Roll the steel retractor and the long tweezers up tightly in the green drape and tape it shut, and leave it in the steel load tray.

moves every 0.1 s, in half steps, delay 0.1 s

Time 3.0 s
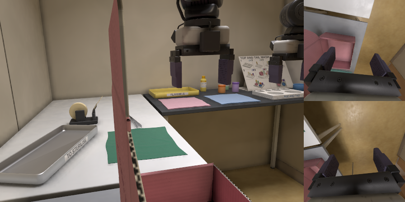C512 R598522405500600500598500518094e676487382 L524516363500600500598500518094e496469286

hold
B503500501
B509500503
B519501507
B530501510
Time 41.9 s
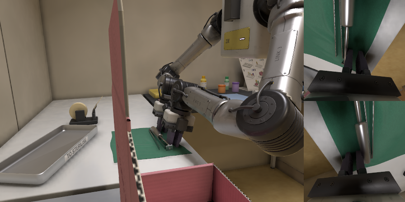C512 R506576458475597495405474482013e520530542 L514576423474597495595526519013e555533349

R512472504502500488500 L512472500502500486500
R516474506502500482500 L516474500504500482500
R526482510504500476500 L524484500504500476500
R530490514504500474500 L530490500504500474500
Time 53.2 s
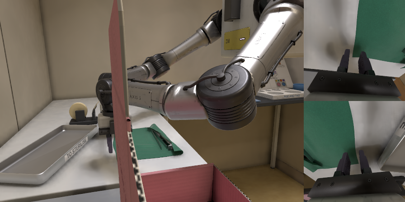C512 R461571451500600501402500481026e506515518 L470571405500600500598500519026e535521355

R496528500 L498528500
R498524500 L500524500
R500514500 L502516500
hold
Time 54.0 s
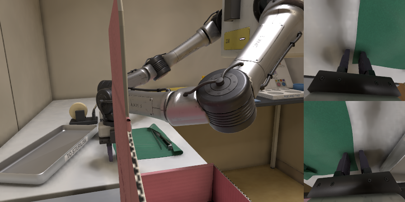C512 R460577451500600500402500481026e507516516 L470577405500600500598500519025e535523356

hold
hold
hold
hold
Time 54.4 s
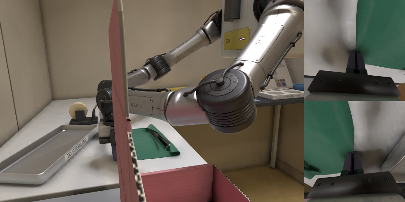C512 R460577450500600500402500481002e507516516 L470577405500600500598500519002e535523356

hold
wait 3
R504488502 L506488500
R510470504 L510468502
R518450506500498500500 L520448504
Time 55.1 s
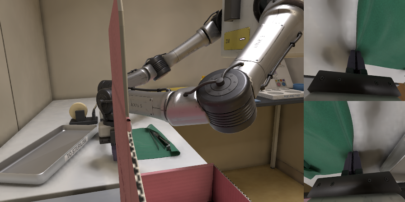C512 R461576451500600501402500481002e506516517 L470576405500600500598500519002e536523356

R526440508 L530438506500498500500
R544436511500498500500 L548436511
R562438515 L564438515
R574442517500498498500 L576442517500498498500e516488470
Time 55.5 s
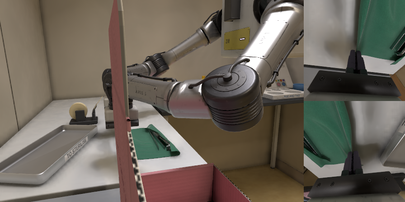C512 R466565452499600500402499480002e505514524 L476564406499600500598501520002e537521351

R578448519500496498500 L580448519500496500500
R582458519500496502500 L586460519500496504500
R588470519498496506500 L592472521498496506500
R596482521498496510500 L596486521498496508500
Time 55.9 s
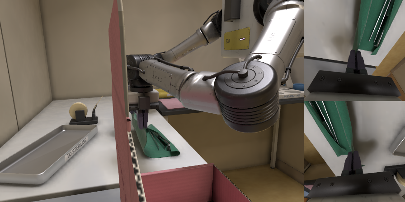C512 R481553456498600500402498478002e506514534 L492553410498600500598502522002e542519345

R594492521498496510500 L596496523498496510500e526506484
R590500521498498512500e520516534 L590506521496498514500e520500482
R586510519498498514500 L584512519496498518500e520506490
R580518519496496518500 L580522519496498520500
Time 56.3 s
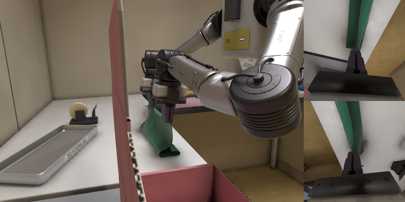C512 R500551460491600498403490476002e510518542 L512552415490599497596511524002e547521342

R576524517496496520500 L576528519494496520500
R566526515496498518500 L566526517496498516500
R552526513496498514500 L552520513496498514500
R542530509496498512500 L544520509498498510500
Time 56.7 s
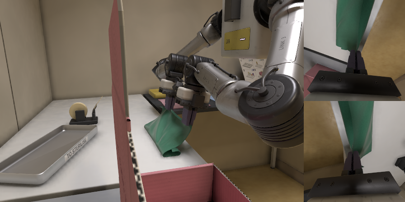C512 R516555464478597494406477475002e516523547 L527557419476597494594524526002e553526343

R536532508498498510500 L542524509498498508500
R524542504 L528538506498500506500
R508550502500500504500 L512550502
R496550500 L498550500
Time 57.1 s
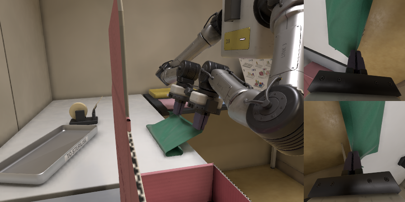C512 R523562466471595492408470474002e521527549 L535562420470595492592531526002e558531344

R494542500498500500511 L494542498500500500511
R496526500 L496526500
R498510500500500500500
L500500500
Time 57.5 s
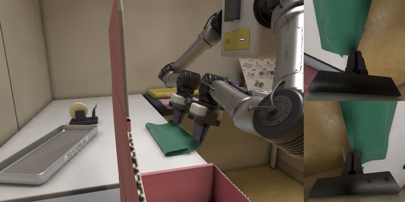C512 R523571466471595492408470474007e523530550 L535571420470595491592531526009e561532344

hold
hold
hold
hold
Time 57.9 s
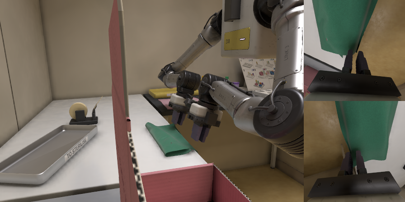C512 R523571466471595492408469474013e523530550 L535571420470595492592531526013e561532344

hold
R496492500502500496500 L496492498502500496500
R494484500502500488500 L494484498502500488500
R486472498504502480500 L486474496504502480500
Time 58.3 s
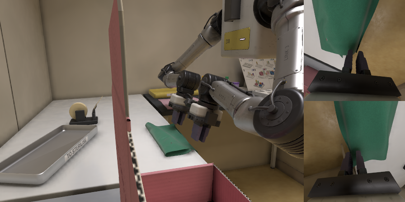C512 R522570466472596492408471474013e523530550 L535570420471595492592530526013e561532343

R476468502506504474540 L478470492506502474540
R452474509506502474540 L456474475506502476540
R428484517506502478540 L437484459506502478540
R416494523504502482540 L427494453506504482540
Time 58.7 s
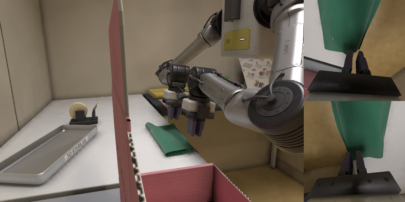C512 R517565466487599496404487475017e519525549 L530565418486599496596514526013e557527341

R418500523504504484540 L429500453504504484540
R436504519502502488536 L444504463502502488540
R456504513502502492500 L462504475502500492538
R478502508 L482502488
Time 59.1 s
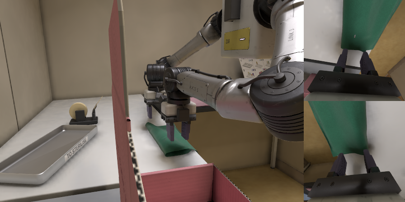C512 R501564471499600500403499476052e515520551 L516564409498600499597502524041e554520336

hold
L500500500500500500500
hold
L500500500
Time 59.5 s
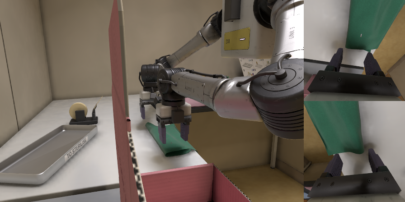C512 R498565471500600500403500477070e515519551 L514565407500600500597500524063e554519336

hold
hold
R496516502500498500503 L504516502500498500503
R494530502500496500500 L506530506
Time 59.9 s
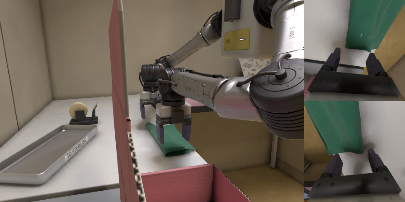C512 R498565471500600500403500477070e515519551 L514565407500600500597500524070e554519336

R496540504 L506542506500498500500
R500542502 L502542502
R500540500 L500540500
R500536498 L500534500
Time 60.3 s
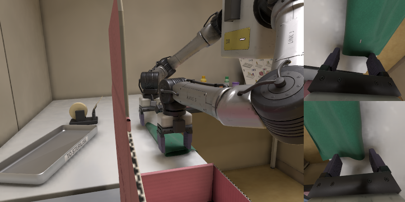C512 R497573472500600500403500475073e516521551 L514573408500600500597500525073e555522337

R500520500 L500522500
R500508500
hold
R500500500500500500460 L500502500500500500460
R500500500500500500460 L500502498500500500460
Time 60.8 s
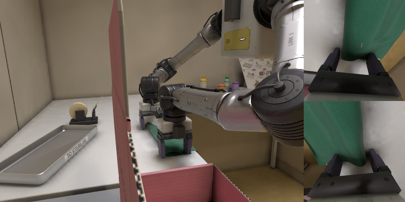C512 R497577472500600500403500475073e518523551 L514576408500600500597500525073e556523338

R500500500500500500460 L498502498500500500460
hold
R500500500500500500460 L500502500498500502500
R500500500500500500490 L500502500498500502490
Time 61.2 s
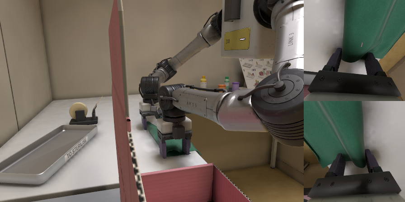C512 R497577472500600500403500475050e518523551 L514577408501600501597499525060e556523338

R500500500500500500490 L500502500500500502490
R500500500500500500490 L500502500500500502490
R500500500500500500490 L500502498500500500490
R500500500500500500490 L500502498498500500490
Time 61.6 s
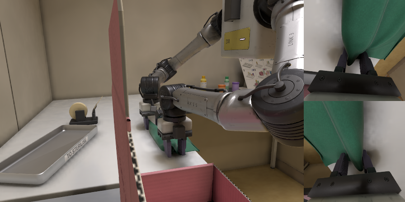C512 R497577472500600500403500475042e518523551 L514576408500600500597500525029e556523338

R500500500500500500490 L498502498498498500490
R500500500500500500490 L500502500500500502490
R500500500500500500490 L500502500500500502491
R500500500500500500490 L500502500500500500493
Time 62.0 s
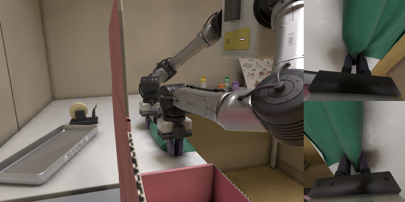C512 R497577472500600500403500475023e518523550 L514576408500600500597500525010e556523338

R500500500500500500490
R500500500500500500493
hold
hold
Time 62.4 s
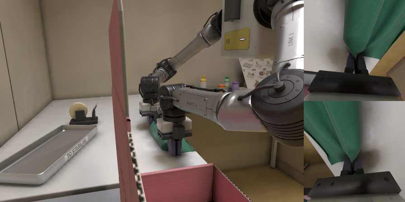C512 R497577472500600500403500475005e518523550 L514576408500600501597500525006e556523338

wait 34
R494482500500500504500 L494484498498500504500
R488462500498502508500 L484464496496502510500
R478436498496502514500 L470438494496504514500
R468422496496504518500 L458422491496504518500
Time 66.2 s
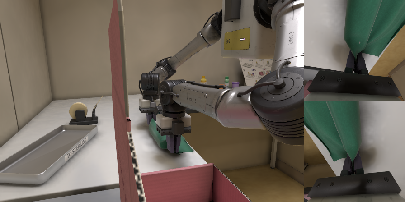C512 R496572472497600499403497476005e517522551 L512572408496600499597505524006e555522337

R450420491496504524500 L442420487496504522500
R434430489496504528500 L426430485494504526500e470464494
R420444485494504530500 L412444483494504530500
R412456485494504530500 L404456483494502530500
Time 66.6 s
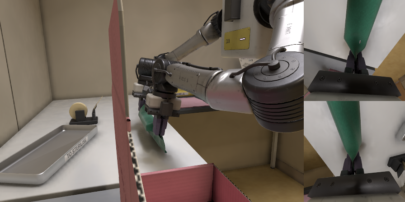C512 R485556469479598496405479479005e512516551 L500556405479598496595521521006e550516336

R414466485494504530500 L406466483494502530500
R426478487494502528500 L420478485494502530500
R470508494496502520500e498500500 L466510494496502520500
R516542502 L514542502
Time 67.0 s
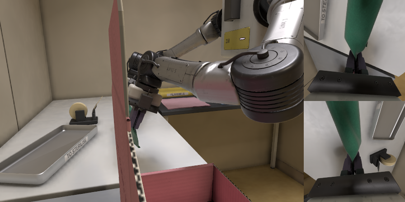C512 R469550466460591492410459482005e509512549 L482550401460591492589541518006e545512337

R548562511502500496500 L548560509502502496500
R556562511502498488500 L556562509502500488500
R552558509502500482500 L552558509502500484500
R552556511504500478500 L552556511504500480500
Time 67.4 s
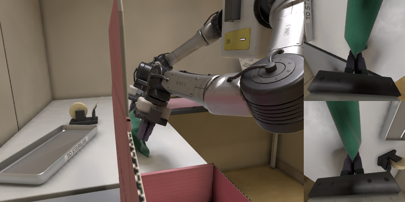C512 R478562468463593493409463482005e512516551 L491562403463593493591537518006e549516337

R556552513504500474500 L556552511506500474500
R556546511504500470500 L556546509506500470500
R556538511506500468500 L556536509506500466500
R552528509506500466500 L554528509506500466500
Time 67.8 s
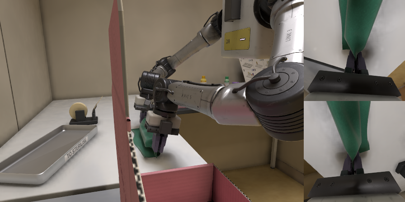C512 R489572470482598496404481481005e516521551 L502572405481598497596519519006e553520337

R546518509506500472500 L546518509504500472500
R534508506504500480521 L534510506502500480520
R518502504502500490500 L518504504502500488500
R506500500500500496500
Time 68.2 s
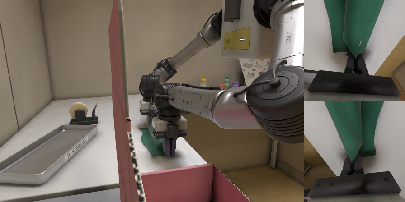C512 R497575472499600500402499481006e518523551 L510576407499600500598501519006e554522338

hold
hold
hold
hold
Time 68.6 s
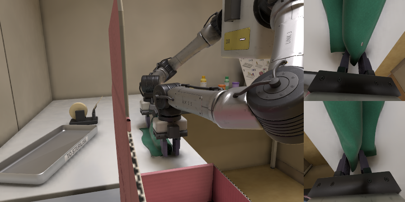C512 R498575472500600500402500481026e518523551 L511576407500600500598500519026e554522338

hold
R500486500 L500486500
R498470500 L498468500
R490452496 L486450502
R480442488 L474442506
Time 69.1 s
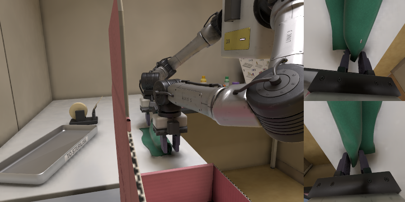C512 R498572472500600500402500481026e517522551 L510572407500600500598500519026e553521338

R462454471 L452456515
R447478459 L434478521
R441500455 L428498525
R443510459 L434510523
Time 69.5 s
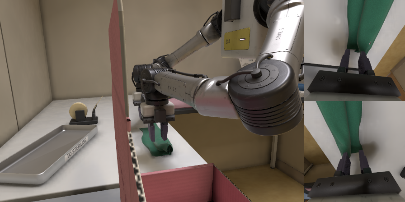C512 R489564466500600500402500481026e512518546 L500564410500600500598500519026e546519341

R460520471 L454520517
R476524484 L472526510
R492518494 L488518502
R498508498
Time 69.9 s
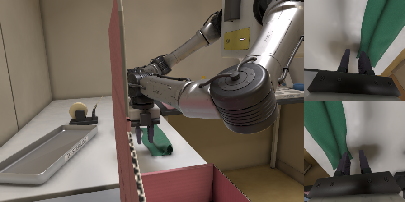C512 R482568460500600500402500481026e509518537 L491568413500600500598500519026e540520348

L500500500
hold
R502500498 L502500502
R516504492 L504502514
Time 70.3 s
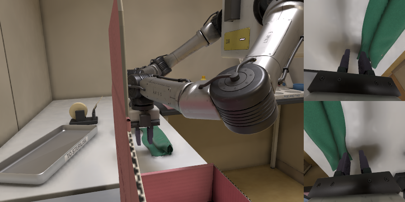C512 R482568460500600500402500481026e510519537 L491568413500600500598500519026e540521348

R530510486 L508504526e490502514
R530524486 L512512536
R518538492 L511520538
R506540496 L508530526
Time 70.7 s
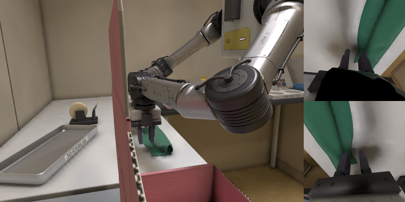C512 R487572458500600500402500481026e511521536 L492570419500600500598500519026e539521350

R502534500 L502532510
R500518500 L500530500
R500506500 L500524498
L500516500
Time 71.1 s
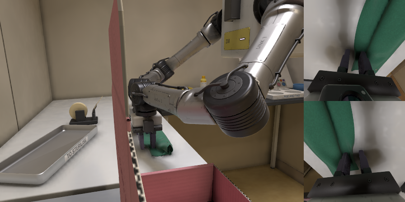C512 R487577457500600500402500481026e512523535 L493576421500600500598500519026e539525354

hold
hold
R500506500500500500474 L502506500500500500474
hold
hold
